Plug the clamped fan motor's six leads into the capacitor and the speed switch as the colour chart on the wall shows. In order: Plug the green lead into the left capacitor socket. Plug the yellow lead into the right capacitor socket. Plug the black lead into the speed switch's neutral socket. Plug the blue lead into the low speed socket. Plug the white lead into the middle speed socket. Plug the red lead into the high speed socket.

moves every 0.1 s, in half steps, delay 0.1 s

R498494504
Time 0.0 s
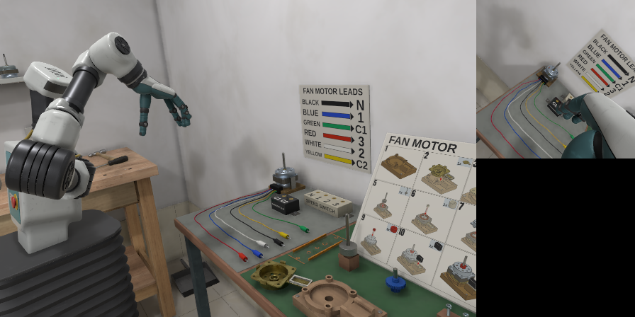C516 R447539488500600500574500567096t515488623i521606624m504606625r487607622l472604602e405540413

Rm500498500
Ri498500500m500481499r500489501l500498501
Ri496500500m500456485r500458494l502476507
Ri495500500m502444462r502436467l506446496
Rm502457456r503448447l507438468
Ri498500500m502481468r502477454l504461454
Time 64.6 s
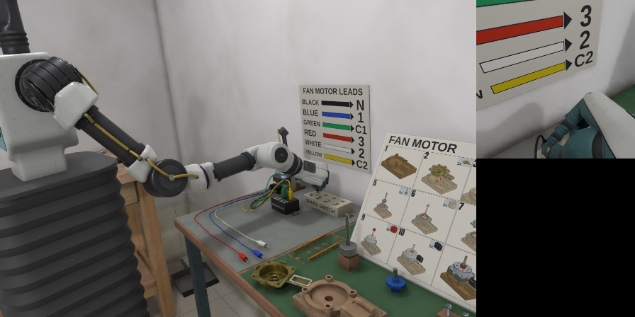C516 R553604526519575563596498473000t519540625i517551625m506543567r490540559l479539554e446570473

R496528500
hold
R496528505
hold
hold
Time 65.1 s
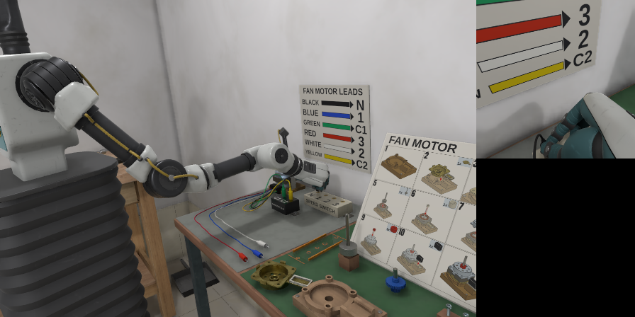C516 R553604525519575563596498474000t520540625i517551625m506544566r490542559l479540554e446570472

R498510504t497505498i500497499
R498494504t499501500i500499500
R498488508t500498500i500501500
R498486513t501496500i500504500
R498490513t500492500i499508500m500500501r500500501l500500501
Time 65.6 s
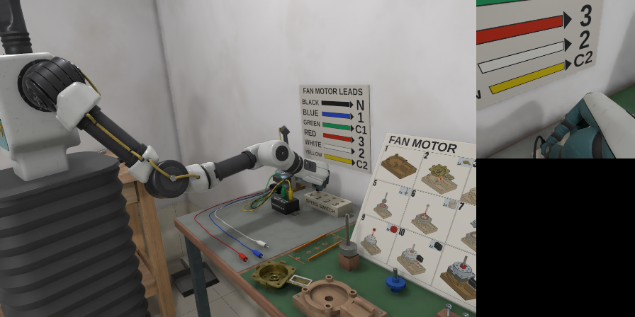C516 R554604526517577562596500473000t519539625i517551625m506544566r490542559l479540554e446570472

Rt498490499i498513500m500500502r500499503l500499502
Rt496492499i498512500m500501503r500498503l500498503
Rt496497500i499506501m500501503r500498503
Rt497506500i500498501m500499506r500500504l500500504
R497494501t498506500i500497500
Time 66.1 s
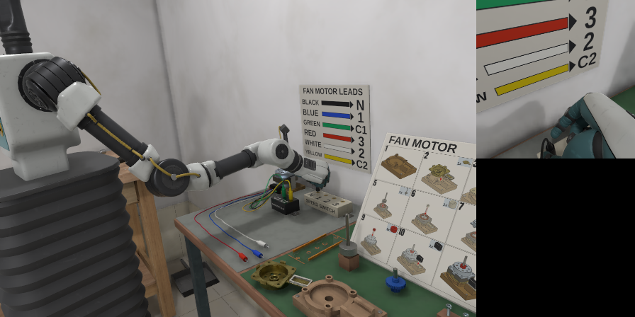C516 R554603527517577562596500473011t516529624i515565625m507545570r490539563l478538557e446569473

Rt500506500i501494500
R498496504t500505500i501494500
Rt500504500
R497496501t500505500i500494500
Rt500499500i500494500
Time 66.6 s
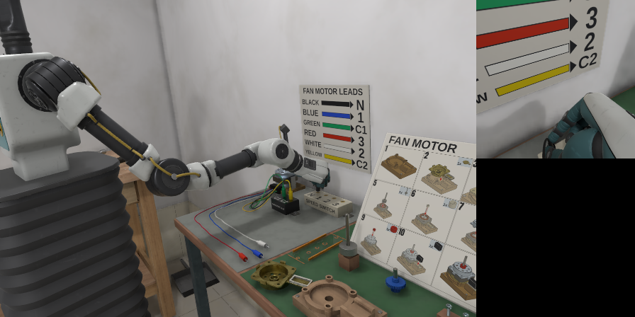C516 R554603528517577562596500473000t515537625i516557626m507544574r490540566l478539560e446569474

Rt500502499i500497499
Rt501507497i501494497m500500499r500500499l501500499
R495500497t502513496i502492496m500500497r500500497l501500497
R494502495t502514496i502490496
R495510496t501512496i502489496m500500497r500500497
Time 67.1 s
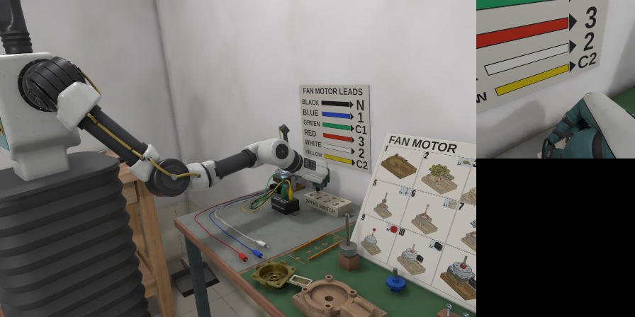C516 R554603527517577562596500473000t515539624i516555625m507544572r490540564l479539558e446569474

R496518498m500500497r500500497l501500497
R496526500m500500497
R495528497m500500497r500500497
R494528495498500504500t498510497m500500497r500500497l500500498
Rt498506498i501493498m500500497l500501498
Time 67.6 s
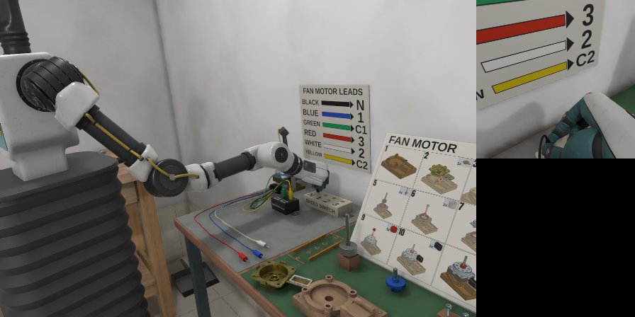C516 R554604526519576563596498474000t519539624i517555625m507544568r491540560l479539555e446570473

R496520498r499501499l500501499
R496518498
hold
R496518503t497508498i500495498m500500501r500501501l500500501
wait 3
R497504501t498504499i500497500
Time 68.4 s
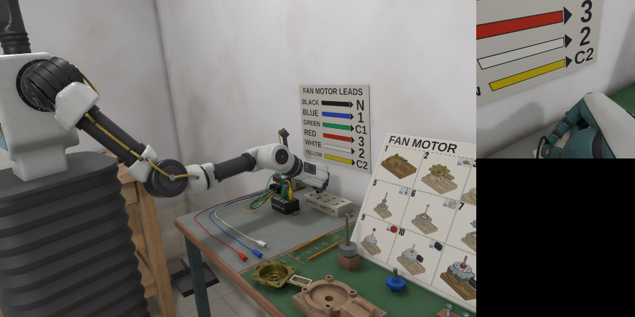C516 R553605526518576563596499474000t519538625i517554625m507544566r490541560l478540554e446570473

R496492498496500503500t500499500i501500500
R494486490493498501500t500497500i500502500
R489482481487496498500t501495500i500504499
R475478468478492494500t499492500i498509500m500500502r500499501l500500501
R464476454473490492500t498494500m500500504r500500502l500500502
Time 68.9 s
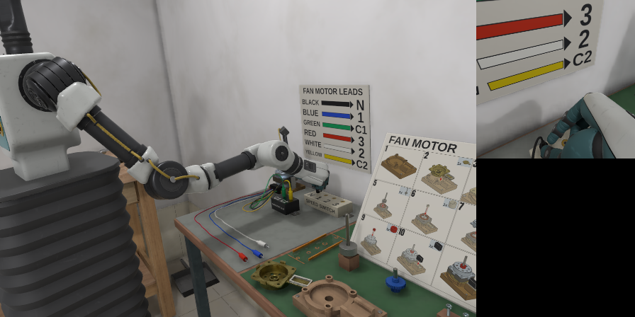C516 R553604524517579559597498475000t519536625i517556625m507544567r490541560l478540554e445570471

R454478443468488489500t497496500m500500505r500500502l500500503
R449482438467486491500i499503500m500500505r500500502
R446486437465486490500m500499503r500500502
R445488439465488490500m499500502r500500502l500500502
R443492438465488490500r500500502
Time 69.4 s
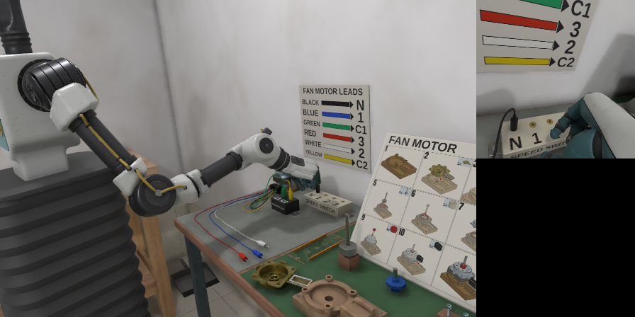C516 R542600509519591537598485488009t516530625i515564625m507543573r490541562l478540557e438575456

R442494440466486493500m500500501r500500502
R442496440466486493500m500500501l501499501
R444496440464486492500r500499501
R445500443463488494500r500499501
R446502446464488496500
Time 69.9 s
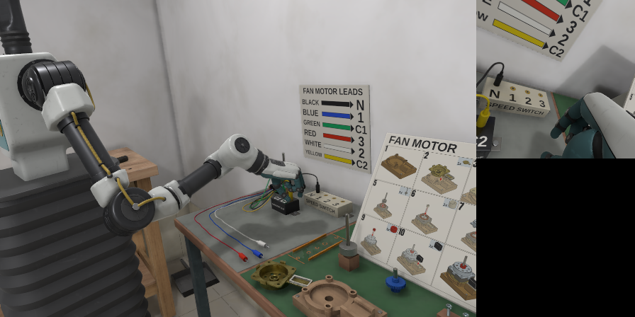C516 R528600491524597510597476505009t516529625i515565625m506543574r490541565l479539559e429576439

R447504448464488496500r500500501
R449504449463488498500
R450506452463488498500
R452508453463488498500
R453512455463488498500
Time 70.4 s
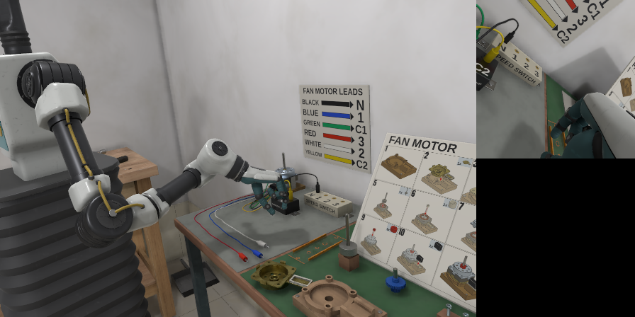C516 R515601477527594482594477523009t516529625i515565625m506543574r490540566l479539559e420574426

R455512459463488498500
R458514462462488500500
R459516465462488500500
R463520467462488500500
R467524471463490498500
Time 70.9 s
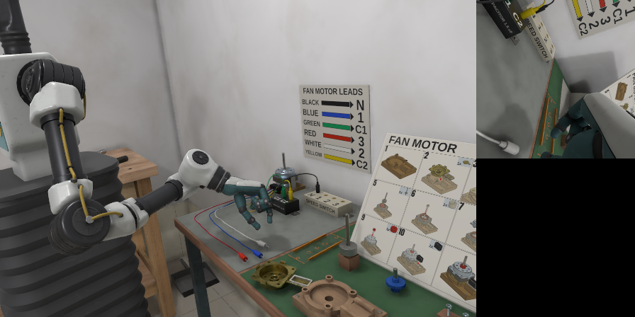C516 R504604464532584456591486540009t516529625i515565625m506543574r490540566l479539559e410573420

R473528478465490499500
R478528485468490498500
R486524491474490499500
R493520497481492498500
hold
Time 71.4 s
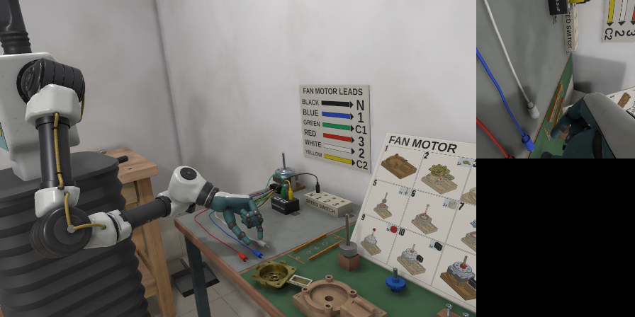C516 R497611458538567437586498550009t516529625i515565625m506543574r490540566l479539559e399576423

R501504503
R501498503
hold
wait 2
R500498504
R502498505498500499500
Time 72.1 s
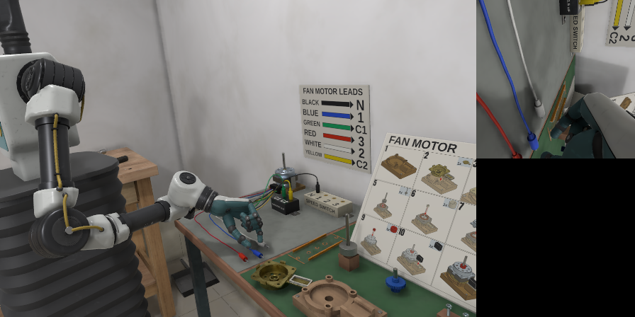C516 R497612457540565435585500552009t516529625i515565625m506543574r490540566l479539559e398577424

hold
hold
hold
R504512497
R505524494
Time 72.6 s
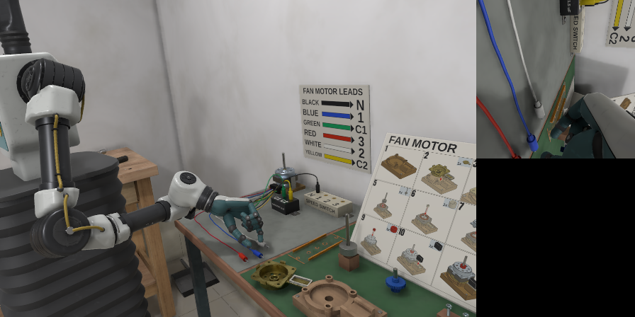C516 R497612458540564435585500552009t516529625i515565625m506543574r490540566l479539559e398578425

R505530494
R504526497
R502518501
R499510502
R498504504
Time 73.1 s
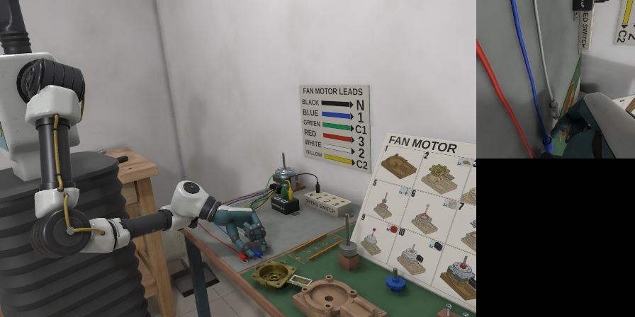C516 R499619456540564434586500552009t516529625i515565625m506543574r490540566l479539559e398578425

R499502502
hold
hold
Rt501506500i500496501
hold
Rt501507500i501495500
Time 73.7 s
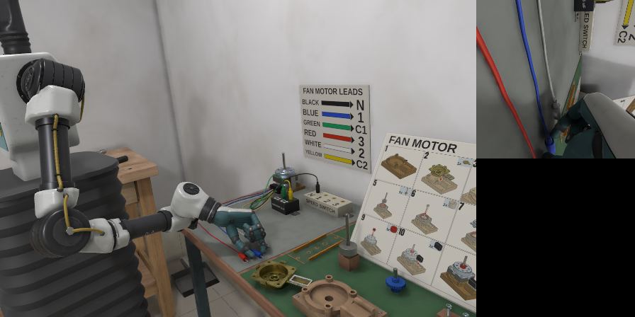C516 R498619457540564434585499552007t514531625i515564626m506543574r490540566l479539559e398578426

Rt501506499i501492499
R500502500t500506499i501491499
Rt500504499
Rt501506498i501492497m500500499r500500499
Rt502512495i503486494m500500497r500500497l500500498
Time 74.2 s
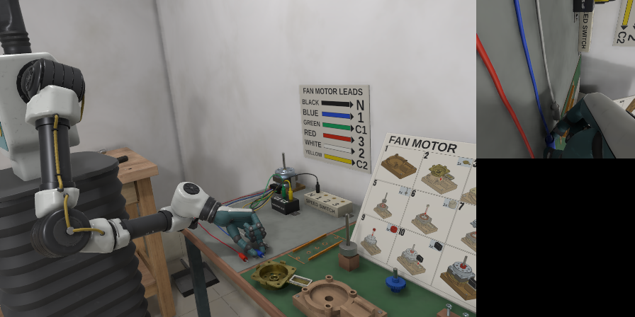C516 R499619457541564435585499552001t514536625i515561627m506543574r490540566l479539559e398578426

Rt503518493i504480491
Rt502516494i504480492m500500497r500500497l501500497
Rm500500497r500500497
Rm500500497r500500497l501501498
R497498501503502504500m500500497r500500497l500500498
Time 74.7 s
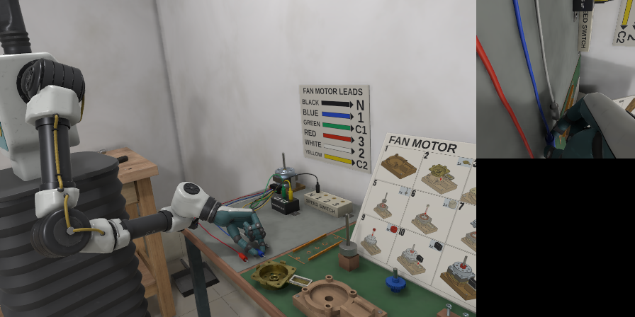C516 R499619457541564435585499552000t515538624i517560626m506544570r490540562l479539556e398578426

R499490502510504502500
R507478508517506501500i502481493m500500497r500500497l500500498
R517466515524508500500t502513496i501484494m500500497l500501498
R527462522531512499500t502508498i500489497m500500497r500501497l500501498
R533464529535514501500t501506498i500491497m500500497l500501498
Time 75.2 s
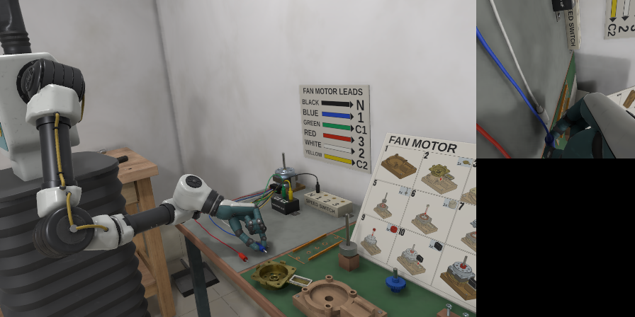C516 R501615458537573442588493547000t515537624i517560626m506544566r491540558l479540553e401576423

R539466534537514502500t501508498m500501498r499501499
R541470535537514502500r499502500l500501499
R543472536537514502500i501492498
R544476538535514501500
R546478539537514502500
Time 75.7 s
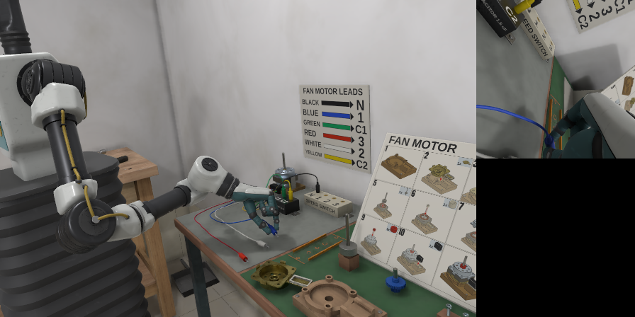C516 R511608467530589464593481531001t515536625i516559626m506545563r490542557l478541551e413575423

R546480539536514504500
R546480539536514504500
R547480542536514504500
R547482542534514503500
R547484542534514503500
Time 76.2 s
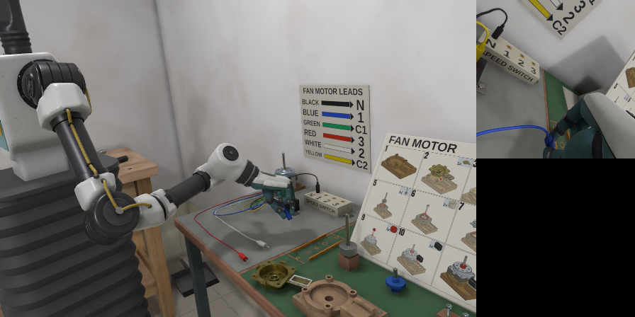C516 R523604478524597491597477512001t515537625i516560626m506545563r490543557l478541551e424574429

R548486543537514502500
R548488543537514502500
R546488544536514504500
R547488545536514504500
R547490546536514504500
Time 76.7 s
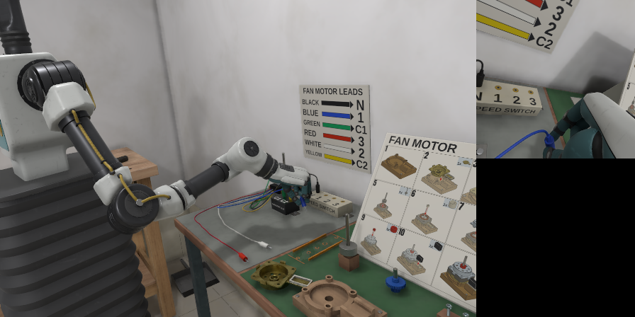C516 R534602489522596517598479495001t515537625i516560626m506545563r490543557l478541551e433574439

R547492546536516504500
R546494548535516506500
R548496549535514506500r500500499
R545498550535514506500t502509497i502491497
R543502549533514505500t502511496i502489496
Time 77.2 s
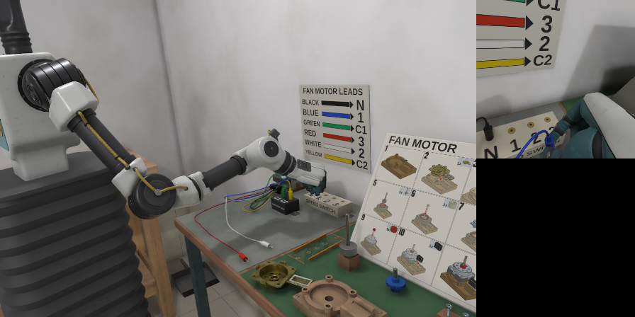C516 R548601504521586546596490475001t515537625i516560626m506545563r490542557l478541551e441573452

R534504545529512505500t502513495i502487495
R524506538522510506500t502515495i502486495
R512504526514506504500t501513496i502488496r500501499
Rt501508498i501492498
R499496502
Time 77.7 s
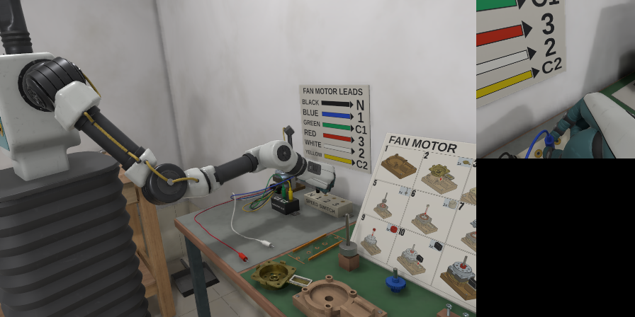C516 R556602514522577561594500466000t515537624i516559626m506545563r490543556l478541551e446570464

hold
Rr500500501
hold
hold
R496496500
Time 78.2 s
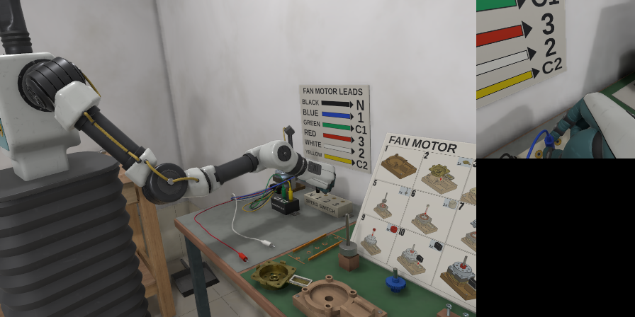C516 R556602514522577560594500466001t515536625i516559626m506545563r490543557l478541551e446570464

hold
hold
R501496512
R504498520498502499500
R505502527
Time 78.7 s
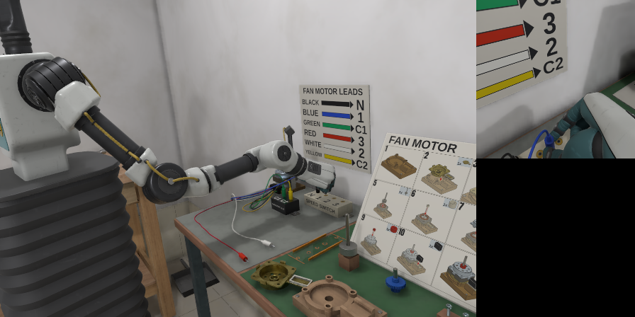C516 R556602515522577560594500466001t515536625i516559626m506545563r490543557l478541551e446570465

R505510522497500496500
R503510517499500497500
R499510506
R496506503
R497508501
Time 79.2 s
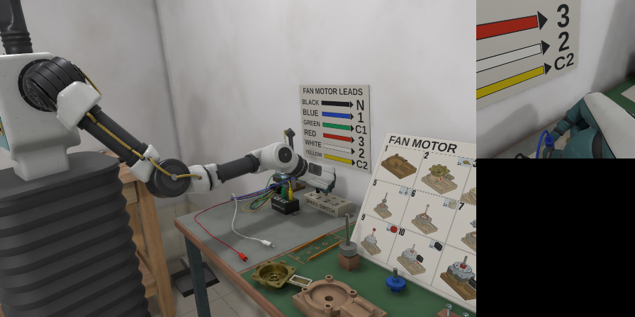C516 R558605519523577559594498465001t515536625i516559626m506545563r490543557l478541551e447569471

hold
R497500501t500509497
Rt499510497i501491497
Rt500511496i502489496r500500499
Rt500514495i503486495
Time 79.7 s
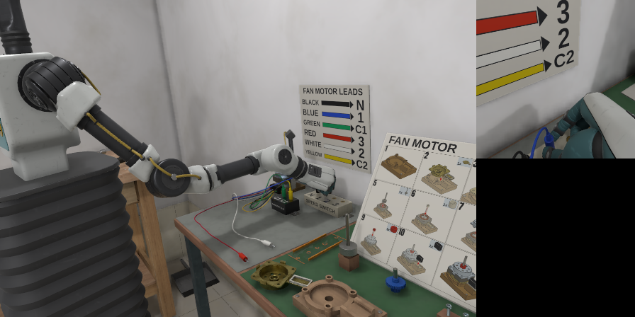C516 R558607519523577559594498465000t516537624i516559626m506545563r490543557l478541551e447569471

R496504498t500518493i503482493
R496510498t501521492i504480492
R496514498t501521491i503479491
R497512501
Rt501520492i501478491
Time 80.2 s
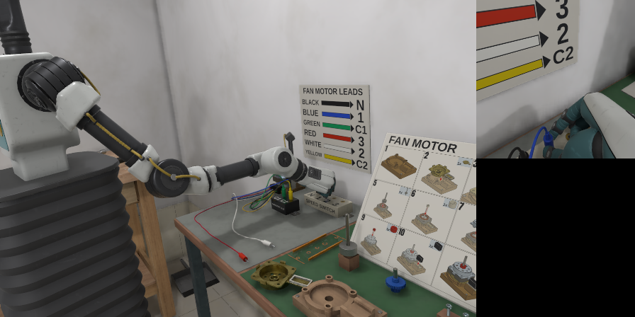C516 R557608519524577559594498465000t516538624i516559626m506545563r490543556l478541551e447569471

R497506501
hold
hold
Rt500517493i501481492
R497500501t500507498i500492498
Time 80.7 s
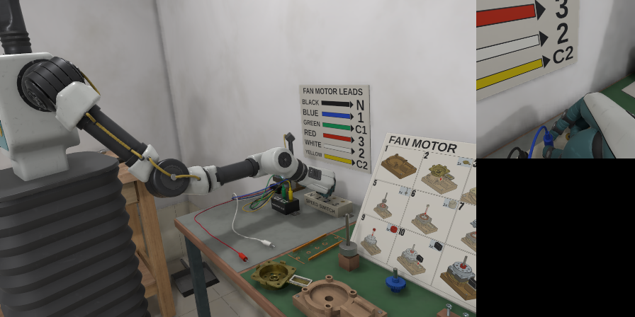C516 R557608519524577559594498465000t516538624i518559626m506545563r490543556l478541551e447569471

R499484502501500503500t500499500i500501500
R499470502t500497500i501503500
R501462503t501496500i501504500
R498468504i500503500
hold
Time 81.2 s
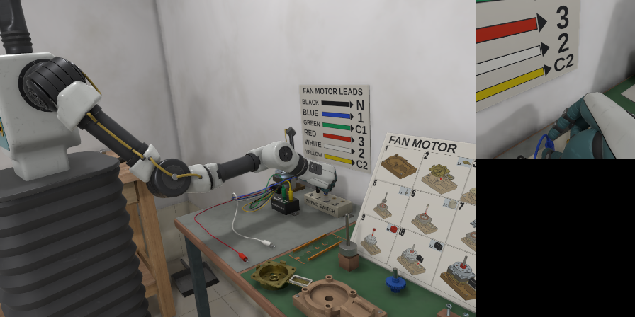C516 R558605519523577560594500465004t516534624i518562626m506545563r490543556l478541551e447569471

R497490501t499498500i498500500m500499505r500498503l500500503
Rm500500506r500497504l500499503
R498496499i498499499m500500506r500498506l501498506
Rt499499500m500500502
Rm500500502r500500503l500500503
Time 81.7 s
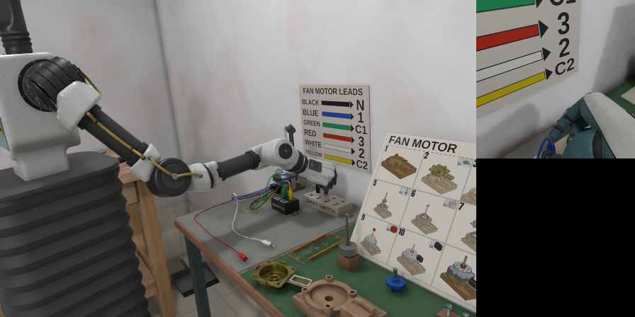C516 R558603519523577560594500465007t516532624i516563626m506544569r490540561l479540556e448569471

R496496498m500500502r500500502l500500502
R495494497r500500502l500500502
Rm500500502r500500502
Rm500500502r500500502
Rm500500502
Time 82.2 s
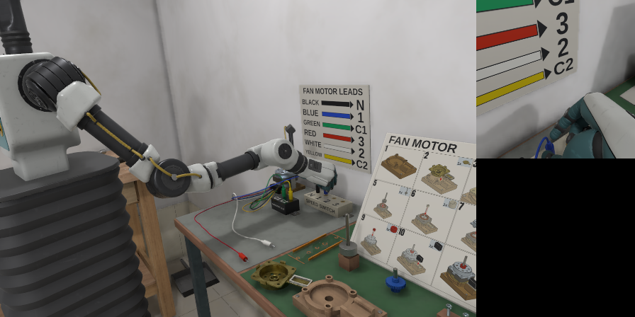C516 R558603519523577560594500465007t515531624i516563625m506544572r490540565l478540559e447569470

Rm500500502
R499496502t500504500i500496500
R501498503
R501498503t500504500i500496500
Rt500504500i501496500
Rt500504500i501496500
Ri501496500
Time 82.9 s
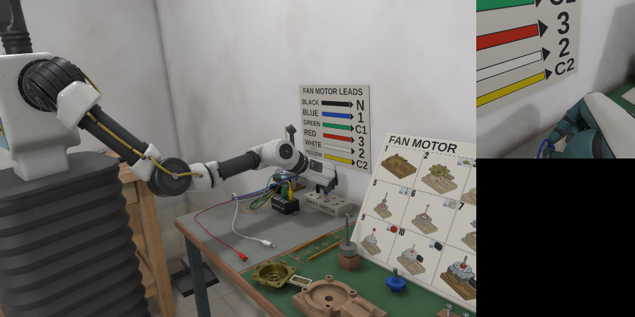C516 R558603519523577560594500465001t515536624i516558625m507544574r490540566l478540559e448568471

Ri500496500
Ri500498499
R496498500t500506498i500494498m500500499r500500499
R496500500t501511496i502491496m500500497r500500497l500500497
R494506499t501511496i502490496l501500497
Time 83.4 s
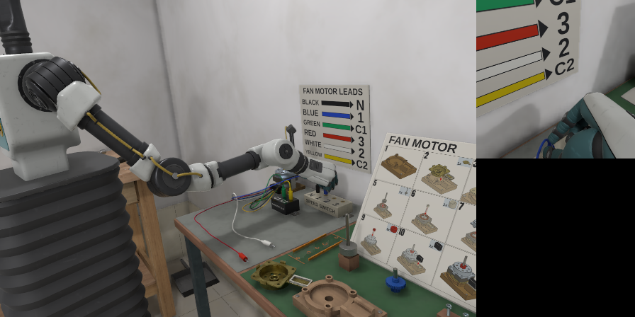C516 R558603519523577560594500465000t515537624i516555625m507544574r490540566l478540559e448568471

R496518500t501511496i502489496m500500497r500500497
R496526500m500500497r500500497l501501498
R494528499m500500497l500500498
R495530497t498506498i500494498m500500497r500500497l500500498
R495528496
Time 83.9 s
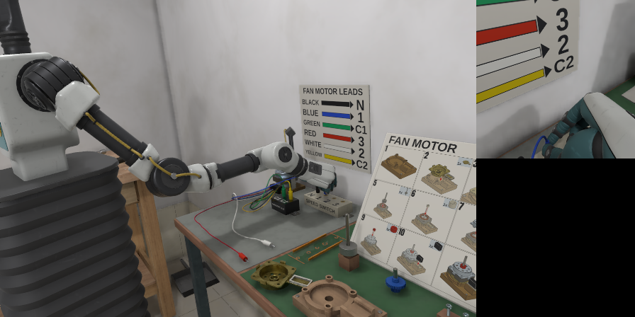C516 R558604519524576560594498465000t518539624i517554625m507544569r490540561l479540555e448569471

R495526496
R496520498i501494498m500500499r500502499l500501500
R494520499498500504500
R495518502
R496518503
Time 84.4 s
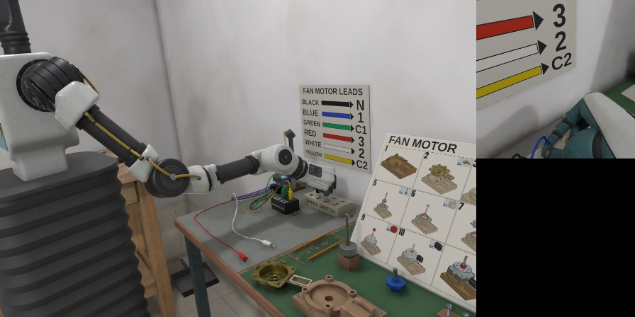C516 R558606518524576561594498465000t518538624i517554625m507544567r490542559l479541554e447569470

hold
hold
R496506503t499504499i500498499
R496494500t501500500i500499500
R494488493493496501500t500498500i500502500
R488482483486494498500t500495500i500504500
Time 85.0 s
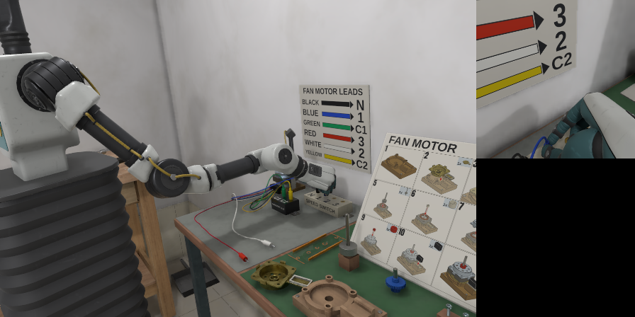C516 R557605518523576560594499465000t518537624i516554625m507544567r490542559l478541554e447569470

R475476473478490494500t499493500i499508500m500500502r500499502l500500501
R460476463473486492500t498494500i499508500l500500502
R452478457468484487500t498496500m500500502l500500503
R448482455467482486500i499503500m500500502r500500502l500500502
R446486455466482488500m500500502l500500502
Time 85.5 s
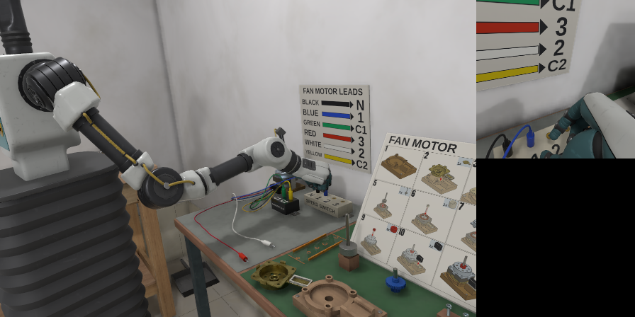C516 R551602510522586546596488476008t517530624i516562625m507544569r490541561l478541556e443573461

R444488456466482488500t499500500m500500502r500500502
R441492457466482488500m500500502r499500502
R440494458465482490500m499500502l500499501
R442496459465482490500m499500502r500500502
R441496461464484492500m500500502r500500502
